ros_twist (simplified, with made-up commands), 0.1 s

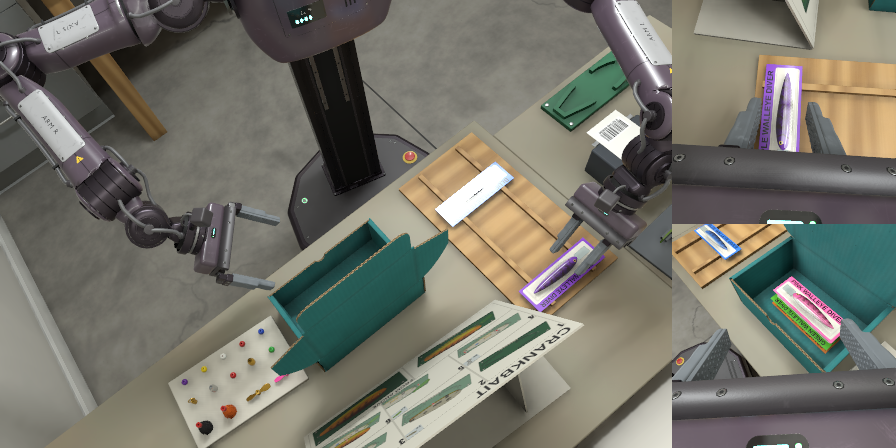R 449 -250 167, 29 73 -61, 93 -37 0, 110. L 634 223 82, 22 -63 -74, -96 -29 -3, 44. Base. Camera 925 -131 1067, -47 1 -88, 34 92 -17

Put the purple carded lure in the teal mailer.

right_twist: {linear: {x: 0.000, y: 0.000, z: 0.000}, angular: {x: 0.00, y: 0.00, z: 0.00}}
right_gripper: {position: 0.110}
left_twist: {linear: {x: 0.002, y: 0.000, z: -0.036}, angular: {x: 0.00, y: 0.00, z: 0.00}}
left_gripper: {position: 0.044}
cmd_vel: {linear: {x: 0.000, y: 0.000}, angular: {z: 0.00}}
